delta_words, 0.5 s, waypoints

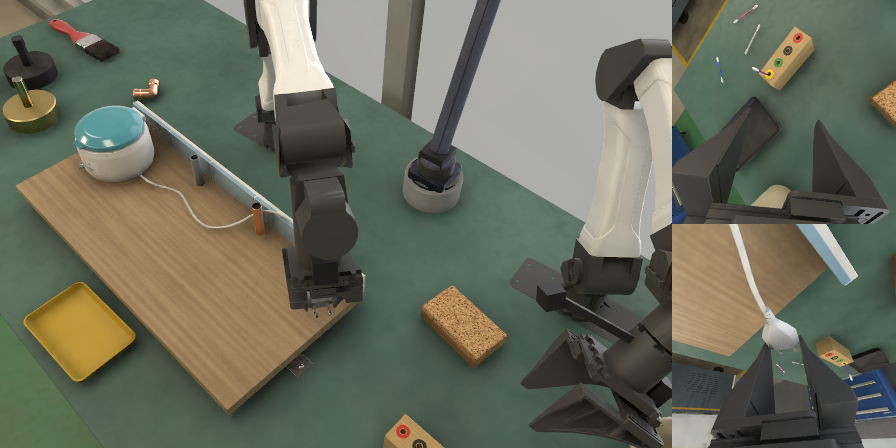R -20 670 455, 5 93 -36, 99 1 16, 34. L 229 659 310, -58 76 -30, 16 46 87, 75. Camera 734, 0 75 66, 100 0 0

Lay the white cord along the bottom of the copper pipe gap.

R left 93 down 21 near 37 cw 12 close 10
